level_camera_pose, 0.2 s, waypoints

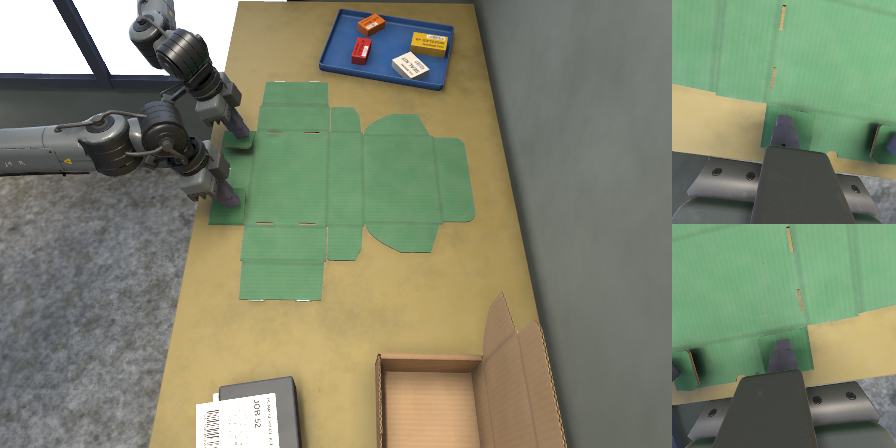R -204 767 512, 34 94 -1, -2 0 -100, 0. L -201 766 686, 34 94 -1, -2 0 -100, 0. Base. Camera 800, 0 86 51, 100 0 0
R449692378534594499498500400000 L450692422534594499498500400000 B500500500

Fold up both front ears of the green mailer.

R450687370534594499498500400000 L451687430534594499498500400000
